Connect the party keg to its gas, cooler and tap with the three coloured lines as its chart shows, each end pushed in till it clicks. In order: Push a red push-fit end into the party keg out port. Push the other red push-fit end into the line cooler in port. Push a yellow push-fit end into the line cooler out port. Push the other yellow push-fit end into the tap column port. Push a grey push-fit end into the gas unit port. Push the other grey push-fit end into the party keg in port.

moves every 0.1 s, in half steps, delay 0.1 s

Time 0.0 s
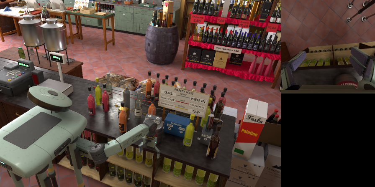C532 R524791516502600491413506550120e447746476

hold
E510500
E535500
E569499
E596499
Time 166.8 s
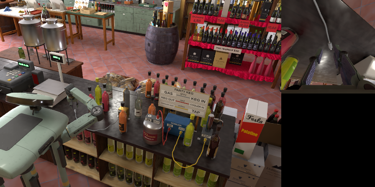C532 R356800668494595531401499484035e425760588

R494510522502482498500
hold
R502500500500500502500
hold
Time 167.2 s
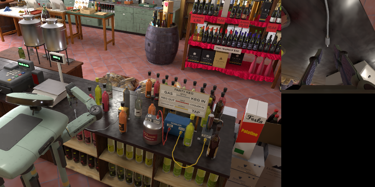C532 R354802673490595529405501468035e422762593

hold
R502504500500500500494
R503510497500502500500
R505522495
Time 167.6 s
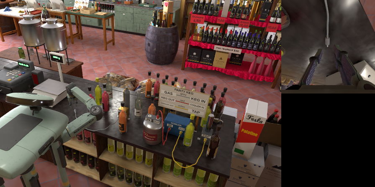C532 R354802673490595529405500468034e422763592

R505532495500502500500
R505540495500502500500
R505546495
R503544495
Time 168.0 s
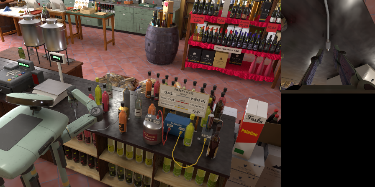C532 R355808672490595529405500469029e424766591

R502538498
R500526498
R500516498
hold
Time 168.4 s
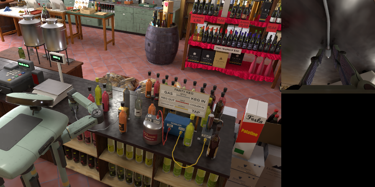C532 R355816672490595529405500469029e425769591

R500502500
hold
hold
R500500500500502498500
R500500498500502498472
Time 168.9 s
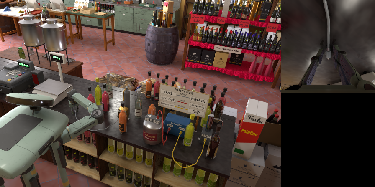C532 R355817671490595529405500469029e425770591

hold
hold
hold
hold
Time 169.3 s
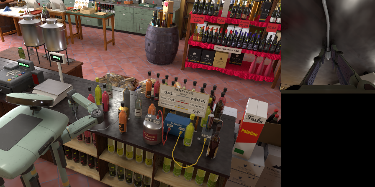C532 R355817671491595529405501470017e425769591

hold
hold
hold
R502492489501508504500
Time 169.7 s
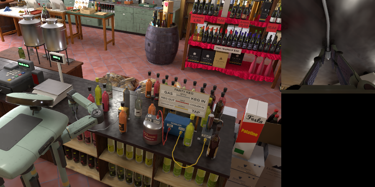C532 R355817671491595529405501470016e425769591

R507480476502518508500
R517464453499534515500
R527452433496550521500
R538446418495560526500
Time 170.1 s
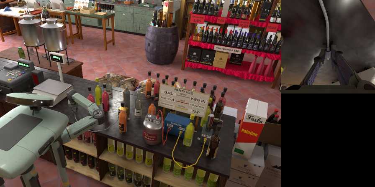C532 R357813666490595531402495483016e428768586

R547444412494566528500
R554446411491568526500
R557450412489566527500
R563452413489568525500
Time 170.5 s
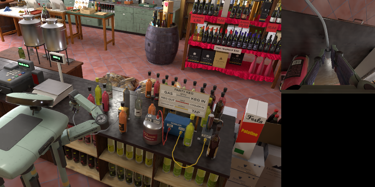C532 R366802648487593534407477528016e438765568

R567454414491566524500
R570456417492566522500e519498388
R571458421494564522500
R575458422496562521500
